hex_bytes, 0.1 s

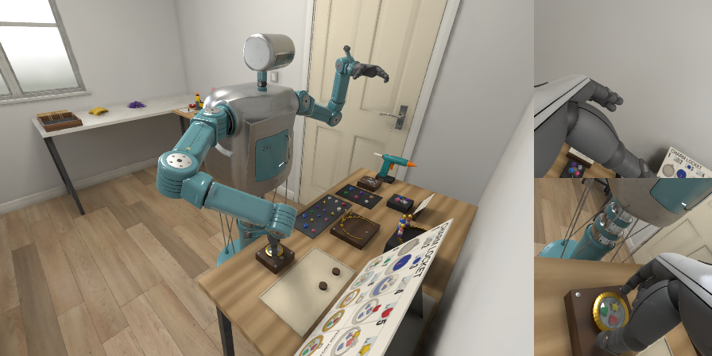R 26 586 589, 0 100 0, 4 0 100, 41, tips 15 9 124, 15 85 125, 6 44 74. L 419 139 1077, -26 24 -94, -96 2 27, 96, tips 15 12 123, 21 -106 124, 4 -106 125. Base. Camera 636, 0 49 87, 100 0 0

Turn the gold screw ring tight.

80080080080B7FE533934800800800800800800800800800800800800800800800000800800800800800800800800800800800800
